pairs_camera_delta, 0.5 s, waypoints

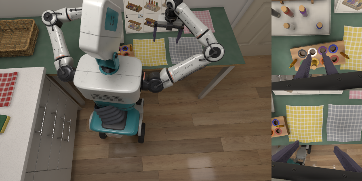R 185 -313 992, 2 40 92, 99 10 -6, 128. L -162 -338 1120, 2 41 91, 98 -17 5, 39. Base. Camera 1002, -2 -40 -92

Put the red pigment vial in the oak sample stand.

R: position x=+0 y=+0 z=+0 | L: position x=-117 y=-138 z=+72 rotation rx=+0.2 ry=+0.0 rz=+0.0 grip=+3 | base forward=+0 left=+0 turn_left=+0.0
